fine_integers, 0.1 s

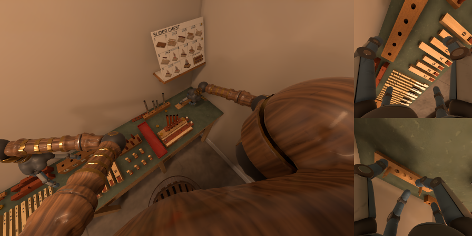R 763 -473 848, 43 12 -90, -4 99 11, 174, tips 0 -96 179, 22 0 179, 0 97 179, -23 0 178. L 536 541 980, 0 0 -100, 0 -100 0, 195, tips 0 110 179, 110 0 179, 0 -110 179, -110 0 179. Base. Head -25 56. Camera 102 -32 1716, 50 -24 -83, -42 -91 0
76270,-47304,84828,-248,26910,1595,17406,0,-9627,17938,2229,0,17893,-17,9738,17921,-2280,-3,17850,53642,54069,98031,-31405,2,39,19540,0,10973,17884,10977,1,17882,0,-10982,17880,-10982,1,17879,0,0,0,-4378,9800

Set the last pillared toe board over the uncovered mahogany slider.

78158,-48208,84608,-2349,26303,1087,17460,0,-9652,17933,2188,0,17884,-17,9775,17914,-2268,-4,17852,53641,54081,98022,-31413,3,38,19540,0,10973,17884,10977,2,17882,0,-10981,17880,-10982,1,17879,-1,-22,-3,-4355,9800
